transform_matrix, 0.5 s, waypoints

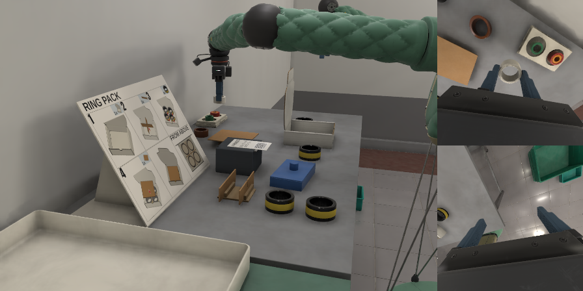R 626 -553 248, 0 0 -100, 0 -100 0, 110. L 896 16 129, -1 0 -100, 34 -94 0, 45. Base. Camera 200 1559 457, 39 -87 -29, -91 -41 1
right matrix: 1.000 0.000 -0.003 0.626 0.000 -1.000 0.001 -0.553 -0.003 -0.001 -1.000 0.248; gripper: 0.110
left matrix: 0.941 0.340 -0.008 0.896 0.340 -0.941 -0.001 0.016 -0.008 -0.002 -1.000 0.129; gripper: 0.045
base: 0.000 0.000 0.000

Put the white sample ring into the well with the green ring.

right matrix: 1.000 0.001 -0.003 0.626 0.001 -1.000 0.000 -0.553 -0.003 0.000 -1.000 0.249
left matrix: 0.941 0.339 -0.003 0.951 0.339 -0.941 -0.004 -0.025 -0.004 0.003 -1.000 0.114; gripper: 0.037
base: 0.000 -0.001 0.000
